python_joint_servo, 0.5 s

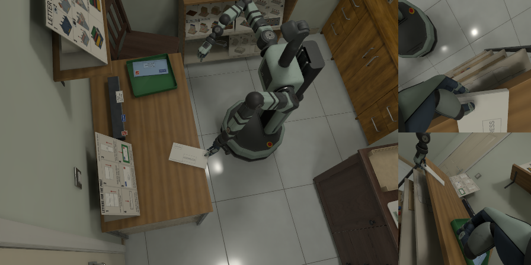R joints 96 83 94 129 40 2 -80, 467 -221 958, 28 22 -94, 74 58 35, 0, tips 18 37 67, 14 40 105, 5 36 62, -8 33 55. L joints 130 6 -16 111 -8 11 -170, 540 358 827, 87 31 -40, 35 19 92, 8, tips 11 -28 103, 19 -48 106, 4 -49 106, -11 -49 104. Torso joints 655. Base. Camera 814 878 2589, -14 -35 -93, -98 19 7
right.servo_j([1.680, 1.453, 1.643, 2.250, 0.706, 0.040, -1.402])
right.gripper.move(0.000)
right.move_thumb(0.018, 0.037, 0.067)
right.move_index(0.014, 0.040, 0.105)
right.move_middle(0.005, 0.036, 0.062)
right.move_ring(-0.008, 0.033, 0.055)
left.servo_j([2.266, 0.098, -0.285, 1.938, -0.138, 0.190, -2.966])
left.gripper.move(0.008)
left.move_thumb(0.011, -0.028, 0.103)
left.move_index(0.019, -0.048, 0.106)
left.move_middle(0.004, -0.049, 0.106)
left.move_ring(-0.011, -0.049, 0.104)
torso.move(0.655)
base.move(0.000, 0.000, 0.000)

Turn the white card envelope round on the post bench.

right.move_thumb(0.018, 0.037, 0.068)
right.move_index(0.014, 0.040, 0.104)
right.move_middle(0.005, 0.037, 0.063)
right.move_ring(-0.008, 0.033, 0.056)
left.servo_j([2.266, 0.099, -0.286, 1.937, -0.139, 0.188, -2.967])
left.gripper.move(0.032)
left.move_thumb(0.013, -0.017, 0.105)
left.move_index(0.018, -0.061, 0.105)
left.move_middle(0.004, -0.061, 0.105)
left.move_ring(-0.010, -0.062, 0.102)
